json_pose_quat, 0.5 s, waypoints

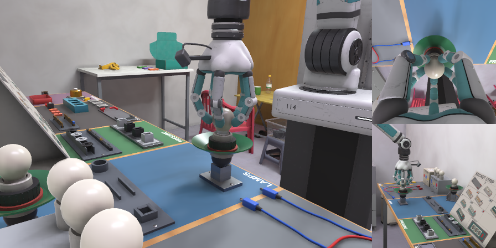R 456 -67 141, 0 1 -100, -93 -37 0, 39, tips 0 -27 145, 26 -8 146, 17 23 146, -17 23 145, -25 -8 146. Camera 928 259 289, -71 -64 -28, -67 74 2
{"arm": {"position": [0.456, -0.067, 0.141], "rotation": [0.002, -0.827, 0.562, 0.002], "gripper": 0.039, "thumb": [0.000, -0.027, 0.145], "index": [0.026, -0.008, 0.146], "middle": [0.017, 0.023, 0.146], "ring": [-0.017, 0.023, 0.145], "little": [-0.025, -0.008, 0.146]}}

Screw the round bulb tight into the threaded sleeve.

{"arm": {"rotation": [0.002, -0.724, 0.690, 0.001], "gripper": 0.038, "thumb": [0.000, -0.028, 0.145]}}
